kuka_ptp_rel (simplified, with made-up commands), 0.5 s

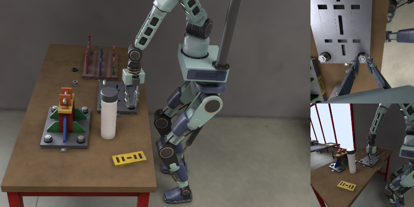R joints -54 40 -24 124 42 23 70, 357 212 800, 0 1 -100, -96 -27 0, 23. Torso joints 362. Base. Camera 456 1716 1839, -12 -82 -56, -99 8 10

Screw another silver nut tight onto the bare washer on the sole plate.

PTP_REL {A1 -10.22, A2 4.35, A3 -12.08, A4 -0.41, A5 13.74, A6 6.76, A7 44.93}
GRIP(12.7)
